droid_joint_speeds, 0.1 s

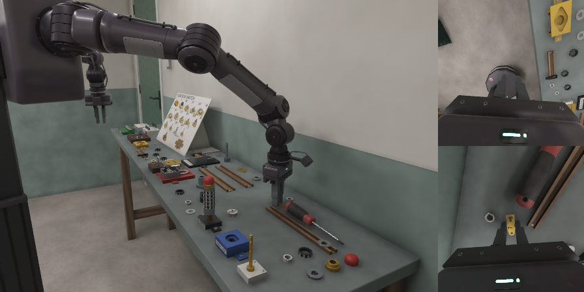R joints 79 53 -124 50 -51 20 -3, 491 -541 12, 0 0 -100, -99 -15 0, 18. L joints 97 80 -106 117 -80 -4 -4, 381 361 171, 0 0 -100, 77 -64 0, 18. Torso joints 850. Base. Camera -245 -999 411, 70 67 -26, 69 -72 -1

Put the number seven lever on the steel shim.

[0.14, 0.10, 0.00, 0.15, -0.10, -0.07, -0.02, 0.89, 0.00, 0.01, 0.00, 0.00, 0.00, 0.00, 0.00, 0.83, 0.002, 0.000, 0.000, 0.00]
